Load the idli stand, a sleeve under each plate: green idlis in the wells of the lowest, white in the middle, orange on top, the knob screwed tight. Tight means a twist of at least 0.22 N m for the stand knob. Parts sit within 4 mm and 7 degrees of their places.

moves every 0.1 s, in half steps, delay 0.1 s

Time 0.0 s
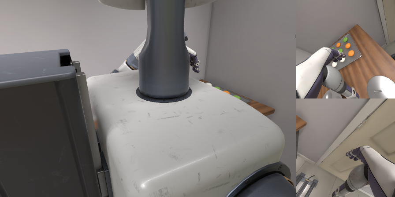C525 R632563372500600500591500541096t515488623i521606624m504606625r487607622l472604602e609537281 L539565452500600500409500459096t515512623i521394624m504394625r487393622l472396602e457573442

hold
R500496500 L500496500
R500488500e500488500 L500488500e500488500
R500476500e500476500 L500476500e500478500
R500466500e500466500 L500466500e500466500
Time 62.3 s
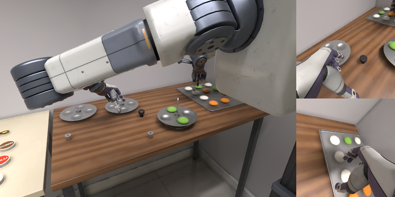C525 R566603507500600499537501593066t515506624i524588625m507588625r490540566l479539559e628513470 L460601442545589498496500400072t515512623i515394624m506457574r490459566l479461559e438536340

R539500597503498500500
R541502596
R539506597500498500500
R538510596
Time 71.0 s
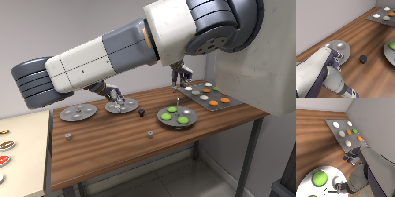C525 R535585458500600501563500577066t515506624i524587625m507587626r490540566l479539559e591510465 L460600442545589498496500400072t515512623i515394624m506457574r490459566l479461559e438536340

R575500578499506499500e588496527
R575500581500506500500e587498520
R573500580500506500500
R573500577501506499500
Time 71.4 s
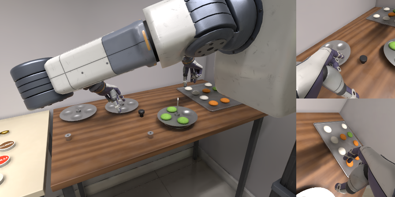C525 R551585475500600500567500575066t515506624i524587625m507587626r490540566l479539559e610509470 L460600442545589498496500400072t515512623i515394624m506457574r490459566l479461559e438536340

R573500577501506499500
R573502577500506500500
R575506578500506500500
R573506580500506500500
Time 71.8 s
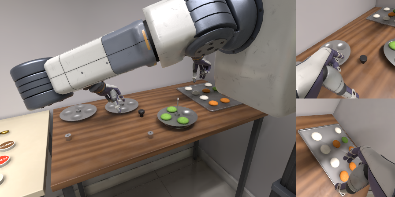C525 R568586492500600500570500572066t515506624i524587625m507587626r490540566l479539559e626507470 L460601442545589498496500400072t515512623i515394624m506457574r490459566l479461559e438537340

R573510577501506499500
R573514577
R570518577501504501500
R570522577501506501500
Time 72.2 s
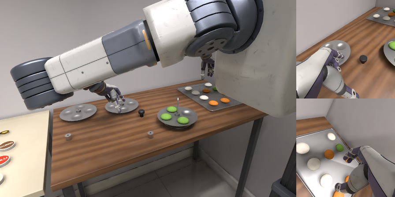C525 R584588509500600500572500569066t515506624i524587625m507587626r490540566l479539559e638508468 L460601442545589498496500400072t515512623i515394624m506457574r490459566l479461559e438537340

R572528575500506500500
R569534573500506500500
R569540573
R566546570501504499500e506522497
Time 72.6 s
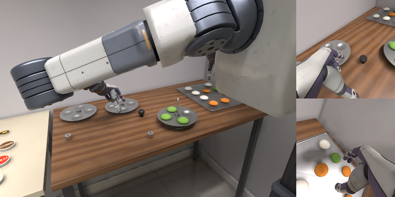C525 R599596524500600499575500566066t515506624i524587625m507587626r490540566l479539559e643511467 L460601442545589498496500400072t515512623i515394624m506457574r490459566l479461559e438537340

R563552564501504499500e494526500
R547556552503504500500e489532500
R533554535501504501500e486532500
R514536517e489522500
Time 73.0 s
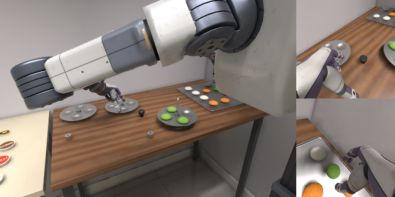C525 R610607535500600500577500564066t515506624i524587625m507587626r490540566l479539559e641518467 L460601442545589498496500400072t515512623i515394624m506457574r490459566l479461559e438536340

R503512506e494506500
hold
hold
R497526500
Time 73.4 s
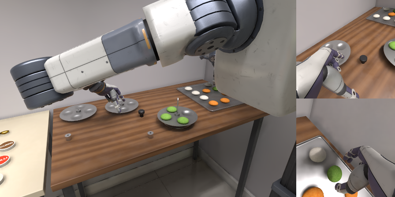C525 R611609536500600500577500564066t515506624i524587625m507587626r490540566l479539559e641518467 L460601442545589498496500400072t515512623i515394624m506457574r490459566l479461559e438536340

R494552503
R494556503
R499544501501498499500
R499524499
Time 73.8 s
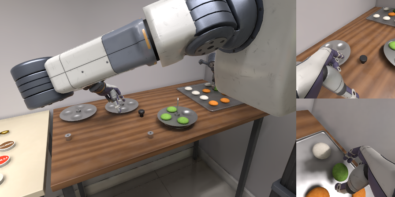C525 R610619537501600500577500564066t515506624i524587625m507587626r490540566l479539559e636525467 L460601442545589498496500400072t515512623i515394624m506457574r490459566l479461559e438536340

hold
R500500500
hold
Rt500506500i500494500m500494500
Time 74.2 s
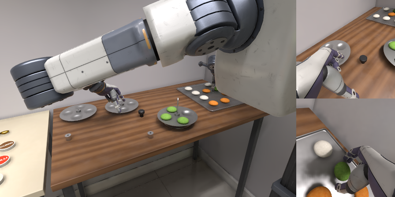C525 R610620537501600500577499564066t515506624i524587625m507587626r490540566l479539559e635526467 L460601442545589498496500400072t515512623i515394624m506457574r490459566l479461559e438536340

Rt500512500i500488500m500488500
Rt500512500m500488500
Rt500501500i499500500m500499500
Rt500503500i500499500m500499500r500500499l500500499
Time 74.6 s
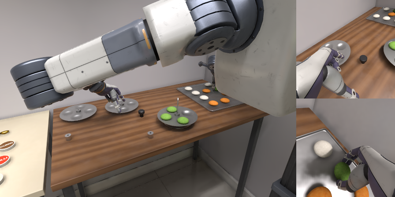C525 R610620537501600500577499564048t515514625i524578626m507578626r490540566l479539559e635526467 L460601442545589498496500400072t515512623i515394624m506457574r490459566l479461559e438536340

Rm500499499r500500497l500500498
Rt500504500l500500497
Rt500504499i500497499m499497499r500500497
Rr500501498l501501498
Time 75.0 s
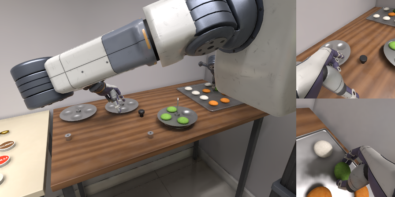C525 R610620537501600500577499564047t515515625i524578625m507578625r490540563l478539556e635526467 L460601442545589498496500400072t515512623i515394624m506457574r490459566l479461559e438536340

Rt500505500
Rr500501499
R499496499r500501499
R494476492
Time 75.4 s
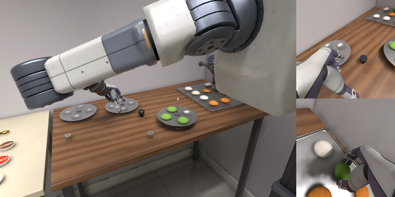C525 R610620536501600500577499564046t515516625i524577625m506577625r490541561l479540555e635525467 L460601442545589498496500400072t515512623i515394624m506457574r490459566l479461559e438536340

R487452482500498500500
R471440461500494500500
R455442437499492501500
R444454423499490501500
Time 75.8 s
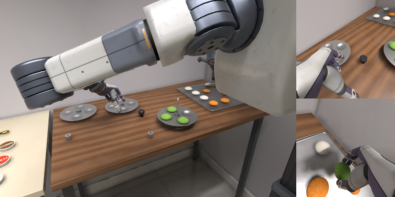C525 R604608528500600500574500567046t515516625i524577625m506577625r490541561l479540555e641517467 L460601442545589498496500400072t515512623i515394624m506457574r490459566l479461559e438536340

R441468420500490500500
R438480417499488499500
R437486416499488499500
R437494413499488501500e475494506
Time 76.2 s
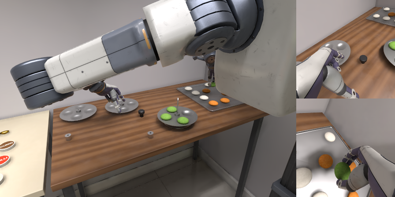C525 R590603511501600501568499573046t515516625i524577625m506577625r490541561l479540555e641514468 L460601442545589498496500400072t515512623i515394624m506457574r490459566l479461559e438536340

R438498414499488501500
R438500414497488500500
R437502413499488499500
R434504413500486500500
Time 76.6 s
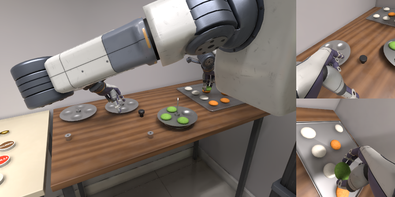C525 R576603492500600500561500579046t515516625i524577625m506577625r490541561l479540555e633515469 L460601442545589498496500400072t515512623i515394624m506457574r490459566l479461559e438536340

R435506415499486501500
R437504413499488501500
R438504414500490500500
R438506414499488499500
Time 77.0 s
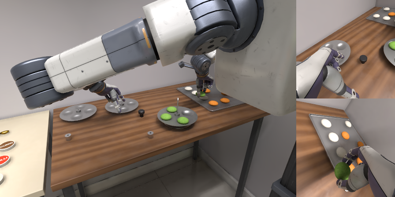C525 R562604474500600501554500584046t515516625i524577625m506577625r490541561l479540555e620519470 L460601442545589498496500400072t515512623i515394624m506457574r490459566l479461559e438536340

R437508416497488500500
R437510413499488501500
R440512416500490500500
R442518422500492500500
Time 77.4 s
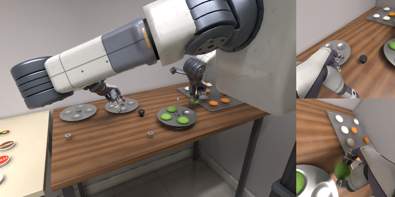C525 R549606455500600500546500589046t515516625i524577625m506577625r490541561l479540555e603524467 L460601442545589498496500400072t515512623i515394624m506457574r490459566l479461559e438536340

R451526436499494501500
R471532461499496501500
R490530487
R500520500500498500500
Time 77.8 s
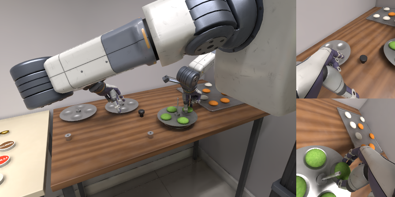C525 R541612446500600500543500590046t515516625i524577625m506577625r490541561l479540555e594530463 L460601442545589498496500400072t515512623i515394624m506457574r490459566l479461559e438536340

hold
hold
hold
Rt500502500i500499500m500499500
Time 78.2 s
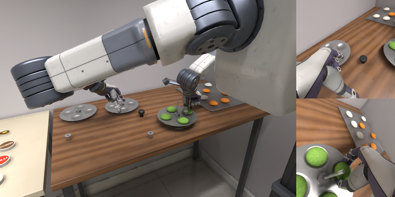C525 R541613446500600500543500590046t515516625i524577625m506577625r490541561l479540555e594531463 L460601442545589498496500400072t515512623i515394624m506457574r490459566l479461559e438536340

R500498500t500501500i500499500m500499500
Rt500498500i500502500m500502500
Rt500496500i500505500m500505500
Rt500490500i500510500m500510500r500500501l500500501
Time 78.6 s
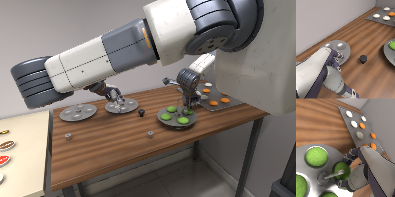C525 R541613446500600500543500590050t515514625i524579625m506579625r490541561l479540555e594530463 L460601442545589498496500400072t515512623i515394624m506457574r490459566l479461559e438536340

Ri500508500r500500502l500500502
Rt500495499r500499503
R501492501r500499503 L504498496500502500500t501486502i500507502
R507470510500502500500r500500502l500500502 L515492484500504500500t501483502i500511502
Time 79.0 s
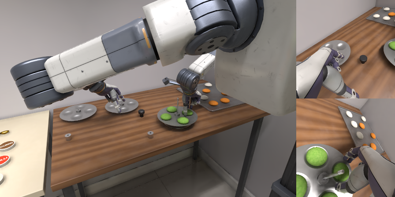C525 R542612447500600500543500590066t515506624i524587625m506587625r490540564l479540557e594530463 L461600442545589498495500400069t515510623i515396624m506457574r490459566l479461559e438536340

R517456525r500500502 L529490467500510500500t500484501i500511501
R536462558500504500500l500499501 L545500449500516500500t500489500i500512500
R553476580500506500500l500499501 L557512438501518499500t500489500i500510500
R559486591500508500500 L561520434501520499500t500486500i500511500
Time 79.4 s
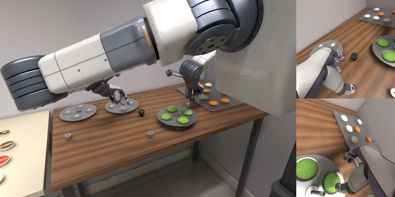C525 R549604457500600500546500589066t515506624i524587625m506588625r490540566l478540559e605522468 L469601431545589494485500401042t515491625i515412626m506457574r490459566l479461559e438534333

R559492591500508500500 L561524434500522500500t500488500i500511500
R559494591501510499500 L560530438500522500500t500496500i500511500
R561494593501510499500 L557536444500522500500t500498500i500505500e501502484
R559496594500508500500 L545536460499516499500t500498500i500505500
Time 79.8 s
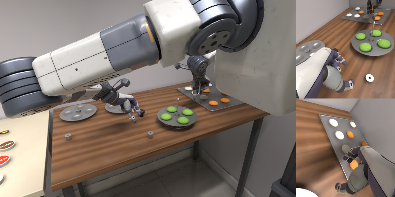C525 R562603477500600500552500586066t515506624i524587625m506588625r490540566l478539559e621517470 L482607417543589487470501405026t515482625i515424626m506457574r490459566l479461559e438534327

R561500595500508500500 L529532476499510499500t500496499i500505499r500500499
R561506593501508499500 L517518488t500500499i500502500r500501500
R555514584501508499500 Lt500493499i500508499m500500499r500500499
R540528565 Lt500501500i499500500m500499500r501500500
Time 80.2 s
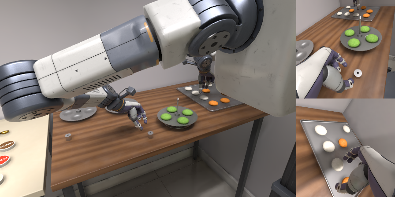C525 R575604497501600500557500582066t515506624i524587625m506588625r490540566l478539559e633515469 L486611414543589485465500406022t515479624i515427625m506457574r490460566l479461559e438536327

R526536539501504501500 Lr501500500
R513524518 Li500497500m500500501r500500501
Lr499500500
hold
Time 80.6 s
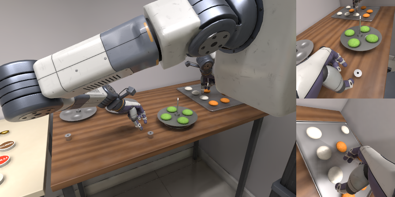C525 R579609502500600500558500581066t515506624i524587625m506588625r490540566l478539559e634517469 L486611414543589484465500406023t515479624i515427625m506456575r490460566l479461559e438536327

hold
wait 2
R499498501
Re499498501 L500498500e499504499
R500498500e503504503 Le496510496
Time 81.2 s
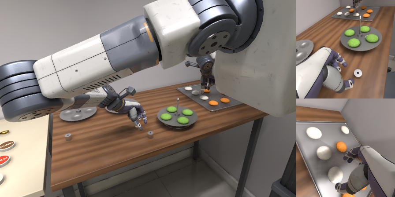C525 R579609502500600500558500581066t515506624i524587625m506588625r490540566l478539559e634517469 L486611414543589484465500406023t515479624i515427625m506457575r490460566l479461559e438536327

Re507512501 Le496516493
Re508514500 L500500500e496518493
R500500500e507512498 Le497516494
Re503510500 L500500500
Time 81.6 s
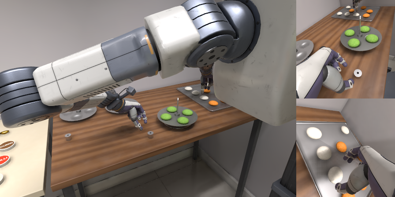C525 R579609502500600500558500581066t515506624i524587625m506588625r490540566l478539559e635520469 L486611414543589484465500406023t515479624i515427625m506457575r490460566l479461559e437540326

hold
hold
hold
hold
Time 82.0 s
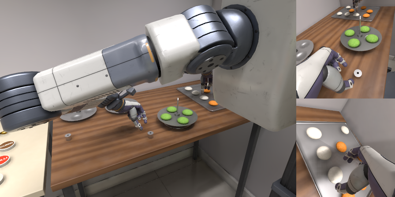C525 R579609502500600500558500581066t515506624i524587625m506588625r490540566l478539559e636520469 L486611414543589485465500406023t515479624i515427625m506457575r490460566l479461559e437540325

L511514497
L523526494
L528534491
L530538490
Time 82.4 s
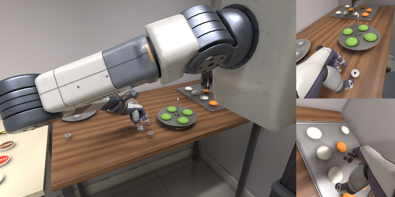C525 R579609502500600500558500581066t515506624i524587625m506588625r490540566l478539559e636520469 L490616413543589484465500406023t515480624i515427625m506457575r490460566l479461559e438542326

L525534491
L516526496
L506516497
hold
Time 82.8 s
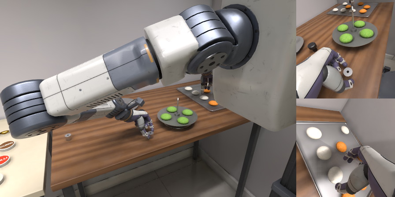C525 R579609502500600500558500581066t515506624i524587625m506588625r490540566l478539559e636520469 L494621411543589484465500406023t515480624i515427625m506457575r490460566l479461559e439545327

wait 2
Lt500489500i500510500
hold
Lt500489500i500511500
Lt500499500i500502500
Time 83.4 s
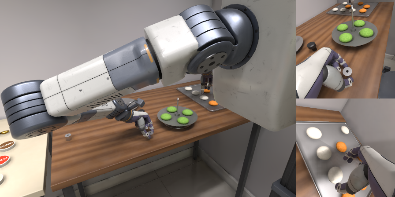C525 R579609502500600500558500581066t515506624i524587625m506588625r490540566l478539559e636520469 L494621411543589484465500406011t515472624i515434625m506457575r490460566l479461559e439545327

Lt501492497i502509497m500500498r500500498l500500499
Lt502483494i503517493m500500497r500500497l500500497
Lt502479492i503520492m500500497l501500497
Lt502480493m500500497r500500497
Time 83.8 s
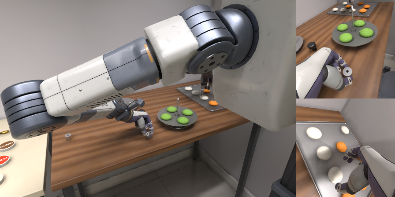C525 R579609502500600500558500581066t515506624i524587625m506588625r490540566l478539559e636520469 L494621411543589484465500406009t515471624i516436625m506457572r490460564l478460558e439545327

Lt502479493i502520493m500500497r500500497l501499498
Lm500500497l501500498
Lm500500497r500500497l500500498
Lm500500497l500500498
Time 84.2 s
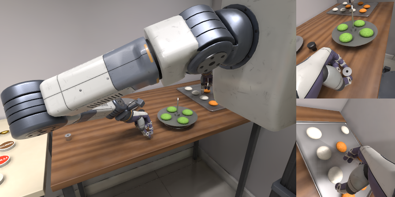C525 R579609502500600500558500581066t515506624i524587625m506588625r490540566l478539559e636520469 L494621411543589484465500406009t514470624i515436625m506456569r490460561l479460555e439545327

Lt503479493m500500497r500499497l500500498
L503484503
L510458510m500500497r500499498l500499498
L524436524
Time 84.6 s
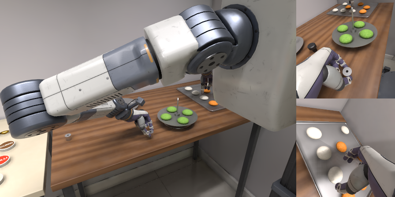C525 R579609502500600500558500581066t515506624i524587625m506588625r490540566l478539559e636520469 L495617412543589485466500406009t514470624i515436625m506456565r490459558l478460553e438544327

L544426540
L557422553t504480493m500499499r500499499l500499499
L562426560
L564428563e501506576
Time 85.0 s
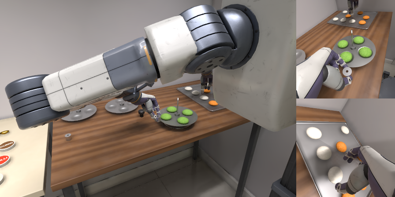C525 R579609502500600500558500581066t515506624i524587625m506588625r490540566l478539559e636520469 L506601422543589484465500406009t515470623i515436625m506456563r490458557l478458551e438544336

L566430561m500499499r500499499
L566432561
L569436564500500500500
L562458557
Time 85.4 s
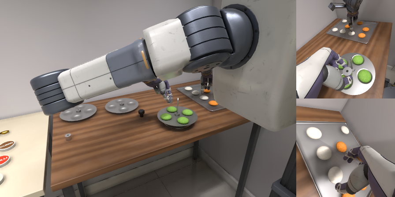C525 R579609502500600500558500581066t515506624i524587625m506588625r490540566l478539559e636520469 L520587436543589484465500406009t516470623i515436625m506455562r490458556l478458551e440546355

L547490543
L529508525
L510508510
L500502500500500500500
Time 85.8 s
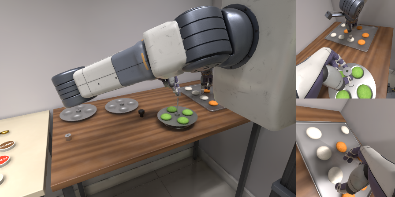C525 R579609502500600500558500581066t515506624i524587625m506588625r490540566l478539559e636520469 L528586442542589484465500406009t516470623i515436625m506455562r490458556l478458551e444548365

hold
L500500500
L500502500
L499508499503500497500
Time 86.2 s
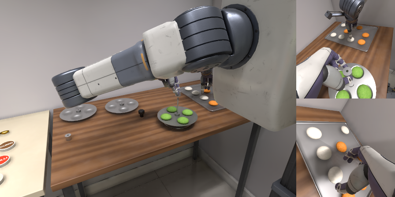C525 R579609502500600500558500581066t515506624i524587625m506588625r490540566l478539559e636520469 L528586442542589484465500406009t516470623i515436625m506455562r490458556l478458551e444548364

L497512497
L499512499
L500510500
L500510500
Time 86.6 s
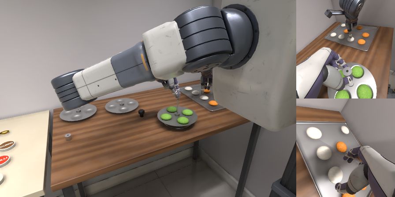C525 R579609502500600500558500581066t515506624i524587625m506588625r490540566l478539559e636520469 L527588442544589485465501406009t516470623i515436625m506455562r490458556l478458551e444549363

L500510500t502480494i504520493r499499500
hold
hold
hold
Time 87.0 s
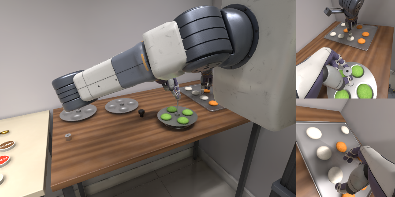C525 R579609502500600500558500581066t515506624i524587625m506588625r490540566l478539559e636520469 L527590442543589485465501406009t515470624i517436625m506455562r490457556l478458551e444550363

L500520500
L500540500
L500552500
L500554500e506516497
